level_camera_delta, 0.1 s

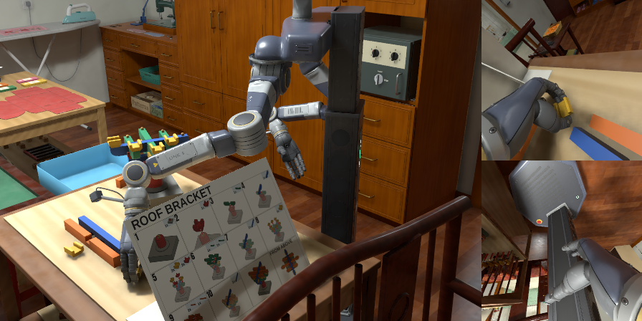R 162 843 1881, 13 13 -98, 38 91 17, 96, tips 15 -12 123, 21 106 124, 4 106 125, -13 107 122, -28 104 102. L -285 781 1127, 0 100 -2, -5 2 100, 36, tips 15 -21 125, 24 -70 126, 7 -72 125, -10 -40 66, -21 -39 59. Base. Camera 1606, -1 40 92, 100 3 0

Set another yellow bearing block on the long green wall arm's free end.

Rt500500500 L500500500500500500483t500495500i500507500m500505500r500500500l500500499 B500500500
